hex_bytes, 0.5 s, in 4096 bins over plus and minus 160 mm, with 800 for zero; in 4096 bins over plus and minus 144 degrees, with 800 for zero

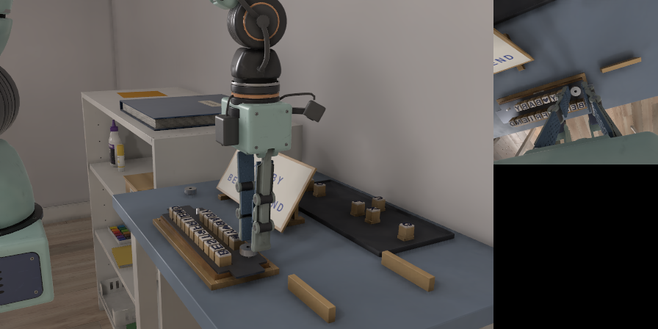R 12 274 651, 0 100 0, 42 0 -91, 29. Base. Camera 333, 0 26 96, 100 0 0

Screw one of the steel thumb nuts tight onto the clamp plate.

7DE7F17FC8028004A4C9B800800800
